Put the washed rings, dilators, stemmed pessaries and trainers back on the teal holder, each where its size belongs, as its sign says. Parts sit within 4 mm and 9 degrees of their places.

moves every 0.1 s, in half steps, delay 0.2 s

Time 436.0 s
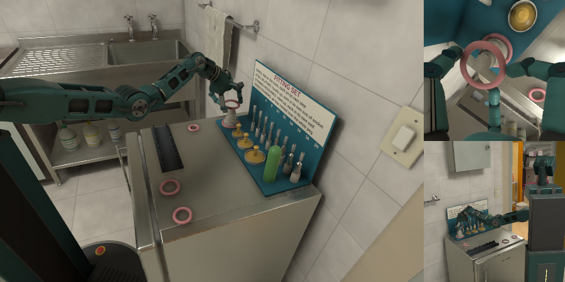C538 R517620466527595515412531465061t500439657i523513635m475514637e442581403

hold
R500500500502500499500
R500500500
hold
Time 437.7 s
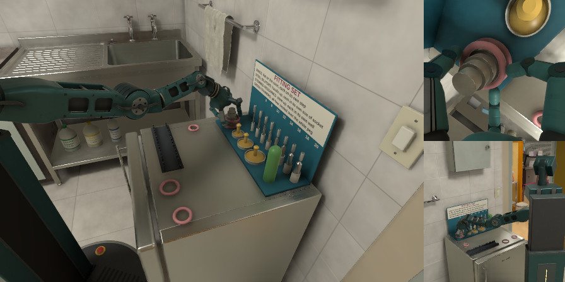C538 R518636466530595512413533464062t500438657i523513635m475514637e441581404

Rt500499499
hold
hold
Rt500499499
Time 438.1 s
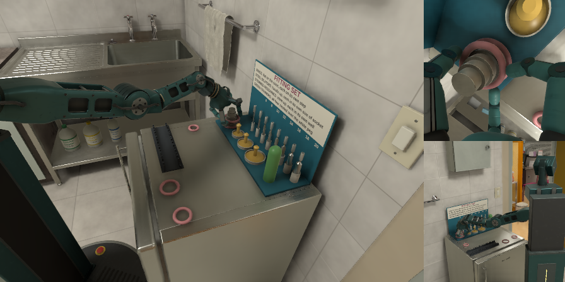C538 R518636466530595512413533464063t500437657i523513635m475514637e441582404

R500498500
Rt500499499
hold
hold
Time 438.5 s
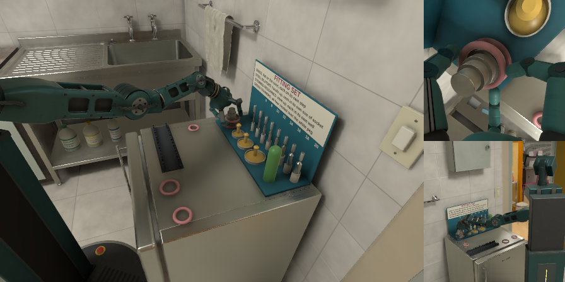C538 R518636466530595512413532464064t500434656i523513635m475514637e441582404

hold
Rt500488495
Rt500487494
Rt500487494
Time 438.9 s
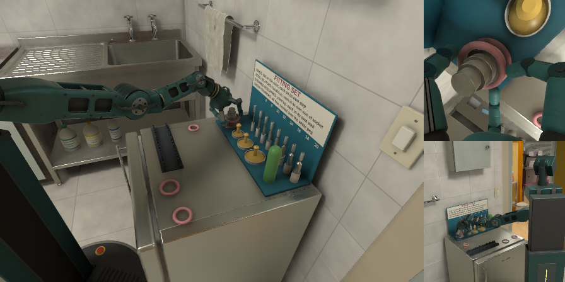C538 R518636466530595512413532464065t500433655i523513635m475514637e441582404

Rt500499500
Rt500505502
Rt500506503
R500498500
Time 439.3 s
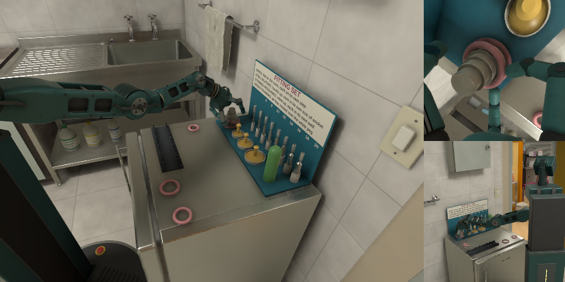C538 R518636466530595512413532464072t500421650i523513635m475514637e441582404

R497492499
R493482498
R492458496
R495434497t500501500
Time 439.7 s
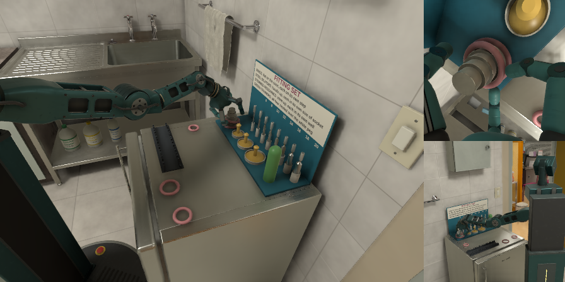C538 R518635466530595512413533464068t500426652i522513635m476514637e441583403

R496424495
R496450495
hold
hold
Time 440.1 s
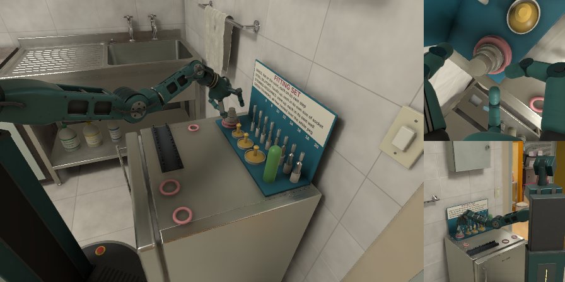C538 R517622465530594513413533464067t500427652i522512635m476514636e440584403

R500486500
R496474495500502500500
R483478472500504500500
R466496446501506502500
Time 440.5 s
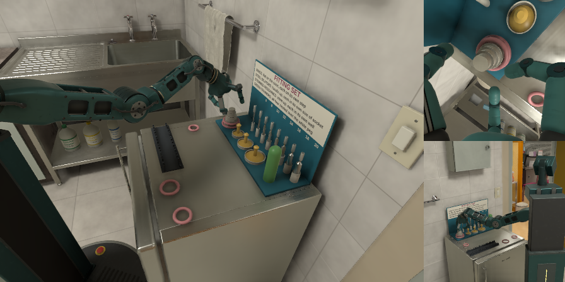C538 R517619465530595512413533464067t500427652i522512635m476514636e440584403

R452510421499508503500
R446516408499508503500
R442520403499510503500
R442522403499512504500
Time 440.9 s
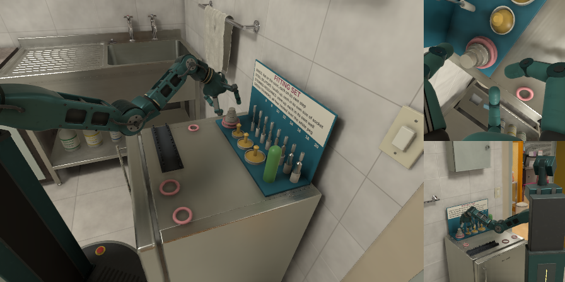C538 R509619453530595511411532468067t500427652i522512635m476514636e434600395

R442524403497512505500
R443524405497512505500
R443524405497514505500
R442524403497514505500
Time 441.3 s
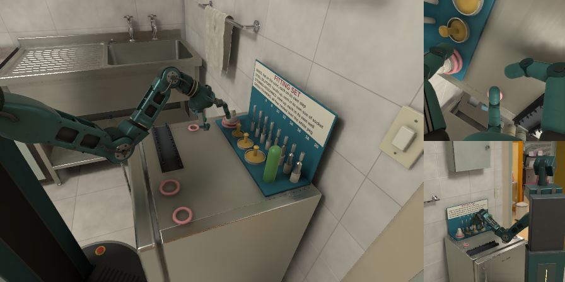C538 R497623432529595509408530475067t500427652i522512635m476514636e426614383

R444522402497514505500
R444522402499514504500
R443522405499514504500
R442522403497512505500
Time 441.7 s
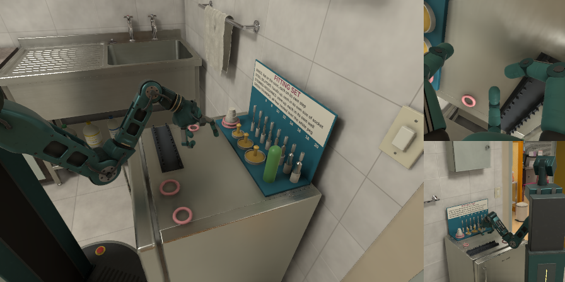C538 R485628412527596506405528484067t500427652i522512635m476514636e416624371

R443524405497512503500
R443526407499510503500
R448526414499508503500
R456526426499508503500
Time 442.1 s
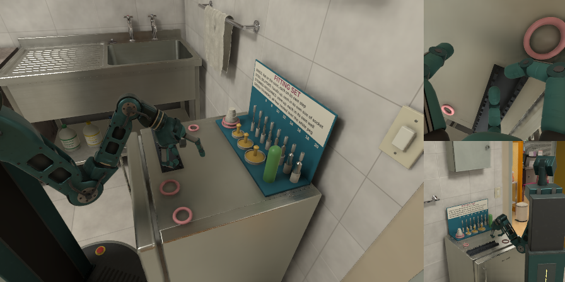C538 R472633392525597503404526492067t500427652i522512635m476514636e404630358

R469526447499506503500
R481524466499504503500
R491516484
hold
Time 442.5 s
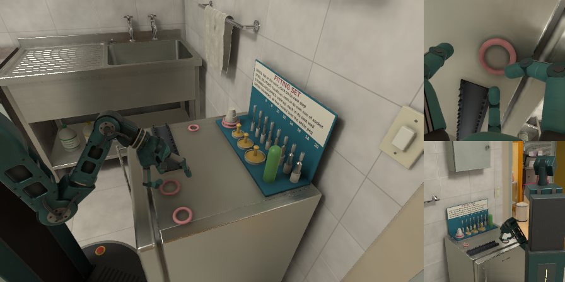C538 R464638378524597502403524496067t500427652i522512635m476514636e393632349

hold
R500500500
R500502500
R499512498
R500524500
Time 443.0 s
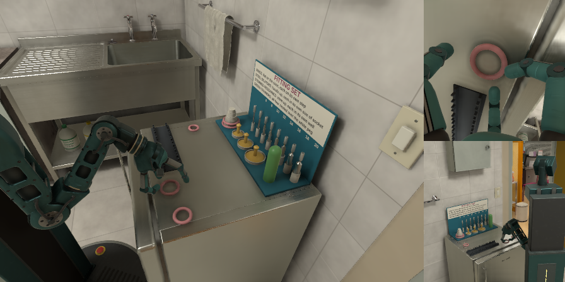C538 R463639377524597502403524497067t500427652i522512635m476514636e392632348

R498530501
R498528501503500501500
R497518499
hold
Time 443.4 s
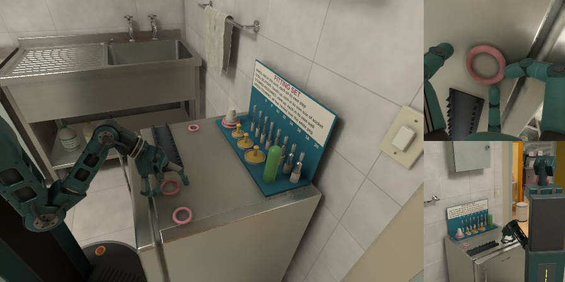C538 R463644377523597502403523497067t500427652i522512635m476514636e389632345

R500502500
hold
Rt500508501
Rt500514503
Rt500514502
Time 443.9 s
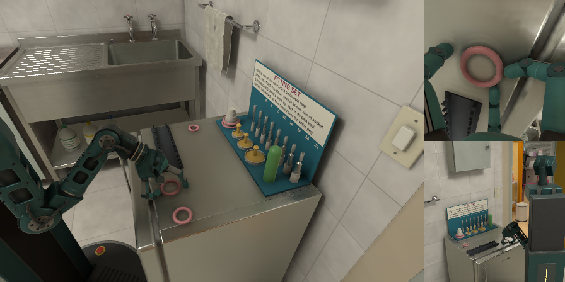C538 R463646377523597503403523497066t500429652i521512635m477513636e388632345

Rt500514502
Rt500514501
Rt500514501
hold
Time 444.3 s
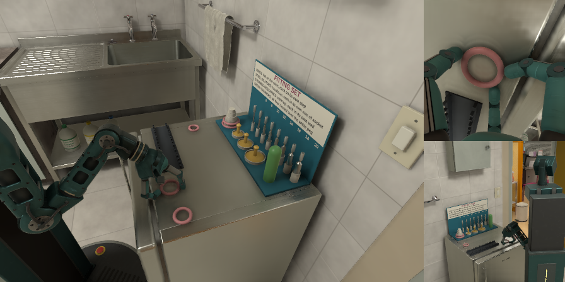C538 R463645377524597503403524497058t500441655i522512635m476514636e388632345

hold
Ri499499499m502499499
Rt500509500
Ri498499499
